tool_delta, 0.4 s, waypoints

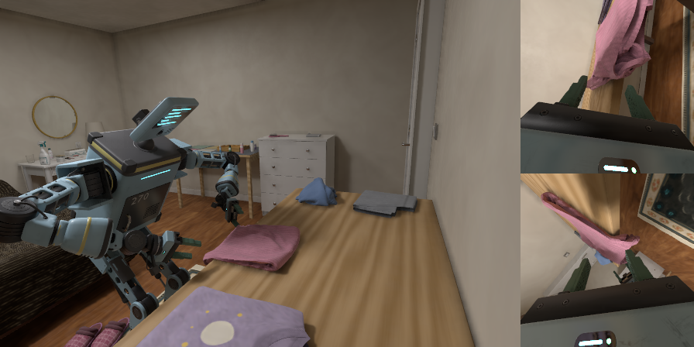R -261 494 930, 77 42 48, -58 77 27, 64. L -118 522 1258, 46 17 -87, -18 98 10, 69. Base. Camera 1333, -1 24 97, 100 4 0

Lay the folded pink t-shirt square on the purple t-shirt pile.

R512511505515486482503 L488506508508515506504 B500500500
